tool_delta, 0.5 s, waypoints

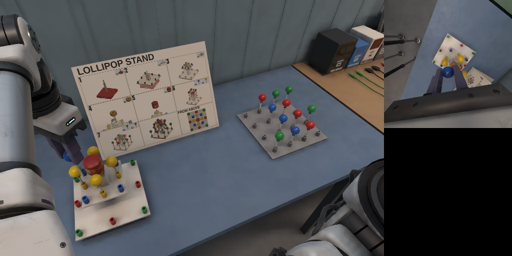R -245 369 289, 1 100 -4, -91 2 42, 27. Base. Camera 636, -1 72 70, 100 2 0

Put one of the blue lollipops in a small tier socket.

R517516567499500498496 B500500500
